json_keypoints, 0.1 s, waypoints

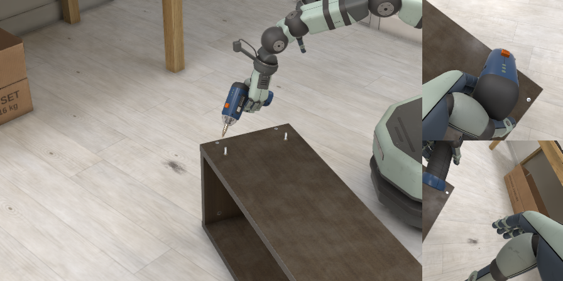R 562 -12 536, 0 0 -100, 100 0 0, 81, tips 13 -10 103, 18 89 104, 3 90 105, -11 90 102. L 695 163 475, 42 -53 -74, 6 -79 60, 31, tips 16 -17 104, 17 -63 105, 4 -57 105, -10 -54 102. Camera 785 1824 1456, 0 -83 -56, -100 1 -1
{"right": {"points": [561.8, -12.1, 656.3, 511.2, -12.3, 536.4, 611.8, -12.3, 536.2], "thumb": [12.5, -10.3, 103.3], "index": [17.8, 89.0, 104.3], "middle": [3.3, 89.6, 105.3], "ring": [-10.6, 89.9, 102.2]}, "left": {"points": [644.0, 226.1, 563.0, 696.7, 142.8, 489.9, 693.4, 183.2, 459.2], "thumb": [15.9, -16.6, 104.3], "index": [16.8, -62.5, 105.3], "middle": [3.5, -57.4, 105.1], "ring": [-10.2, -53.8, 102.3]}}

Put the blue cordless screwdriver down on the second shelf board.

{"right": {"points": [560.9, -11.8, 656.2, 510.5, -11.9, 536.3, 611.1, -11.9, 536.2]}, "left": {"points": [642.0, 227.9, 571.7, 685.1, 156.6, 483.5, 685.2, 187.5, 465.8], "thumb": [15.8, -19.8, 104.0], "index": [17.4, -56.9, 104.4], "middle": [4.2, -56.1, 104.3], "ring": [-10.1, -54.7, 102.5]}}
